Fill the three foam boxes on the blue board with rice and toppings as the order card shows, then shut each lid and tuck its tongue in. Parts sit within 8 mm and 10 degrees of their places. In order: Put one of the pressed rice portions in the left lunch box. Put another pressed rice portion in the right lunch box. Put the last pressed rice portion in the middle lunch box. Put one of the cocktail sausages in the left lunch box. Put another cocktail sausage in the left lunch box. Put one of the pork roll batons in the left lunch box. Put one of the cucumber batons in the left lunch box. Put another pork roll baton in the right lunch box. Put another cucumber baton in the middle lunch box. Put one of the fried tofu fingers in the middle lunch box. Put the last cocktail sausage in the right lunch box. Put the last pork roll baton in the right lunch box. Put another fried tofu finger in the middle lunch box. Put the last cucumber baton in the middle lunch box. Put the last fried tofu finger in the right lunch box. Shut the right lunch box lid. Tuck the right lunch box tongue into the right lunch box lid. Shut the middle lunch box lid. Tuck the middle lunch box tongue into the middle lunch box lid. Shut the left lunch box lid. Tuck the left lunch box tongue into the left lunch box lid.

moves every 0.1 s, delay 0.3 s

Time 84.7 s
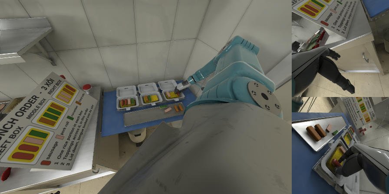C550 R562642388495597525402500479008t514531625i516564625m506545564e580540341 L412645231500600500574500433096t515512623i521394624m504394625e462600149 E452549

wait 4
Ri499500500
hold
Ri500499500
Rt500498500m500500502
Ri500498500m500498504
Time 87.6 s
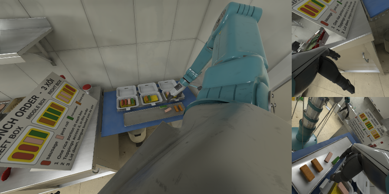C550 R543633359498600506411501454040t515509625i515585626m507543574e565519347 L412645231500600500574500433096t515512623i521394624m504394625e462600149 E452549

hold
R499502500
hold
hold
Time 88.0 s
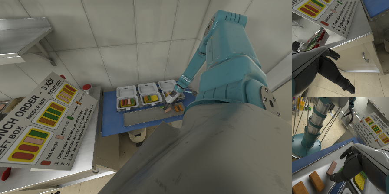C550 R538641351500600500415500448041t515509625i515585626m507543574e562525349 L412645231500600500574500433096t515512623i521394624m504394625e462600149 E452549

hold
hold
Re509502497
Re517504494
Re519505493
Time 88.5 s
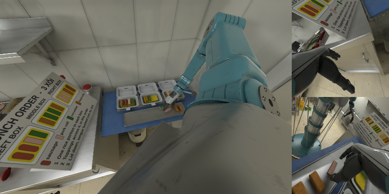C550 R538641351500600500415500448041t515509625i515585626m507543574e562525349 L412645231500600500574500433096t515512623i521394624m504394625e462600149 E452549

Re520506492
Re519507492
hold
hold
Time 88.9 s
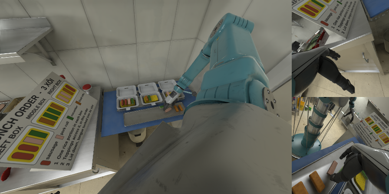C550 R538641351500600500415500448041t515509625i515585626m507543574e567526347 L412645231500600500574500433096t515512623i521394624m504394625e462600149 E452549

hold
R499505500
R499510499
R500514499
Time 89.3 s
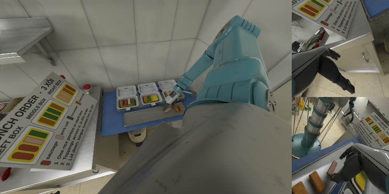C550 R538641351500600500415500448041t515509625i515585626m507543574e572528345 L412645231500600500574500433096t515512623i521394624m504394625e462600149 E452549

R500514500t500503500i500498500
R501511500t500505500i500496500
R500507500i500496500
R500504500t500504500i500495500
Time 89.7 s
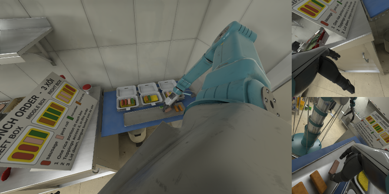C550 R538645351500600500415500448041t515509625i515585626m507543574e573531345 L412645231500600500574500433096t515512623i521394624m504394625e462600149 E452549

Rt500503500i500495500
R500500500t500503500i500495500
Rt501500500i500499500
Rt501504499i501496499m500500499
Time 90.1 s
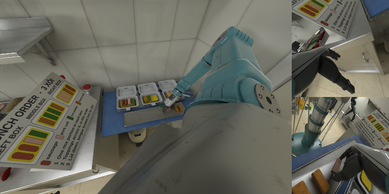C550 R538648351500600500415500448033t515513625i515580626m507543574e573535345 L412645231500600500574500433096t515512623i521394624m504394625e462600149 E452549

Rt501508499i501492499m500500497
Rt500510499i501490499
Rt500511499i501489499m500500497e504502498
Rt500511499m500500497e507504496
Ri501489499m500500497e512505493
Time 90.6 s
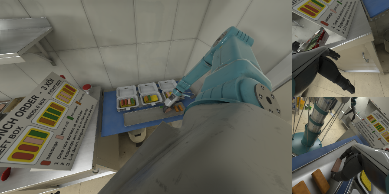C550 R538648351500600500415500448032t515514624i515578625m507543572e573535345 L412645231500600500574500433096t515512623i521394624m504394625e462600149 E452549

Rt501511499m500500497e512507493
hold
Rm500500497
hold
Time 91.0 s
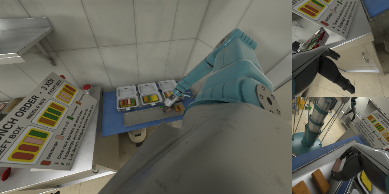C550 R538648351500600500415500448031t515515624i516577625m507543569e576536344 L412645231500600500574500433096t515512623i521394624m504394625e462600149 E452549

hold
Rm500501498
R500496500t500510499i500491499m500501498
R499487500t500509499i500492499
R499478500t500508499i500493499m500501498
R501471503500504500500m500501499
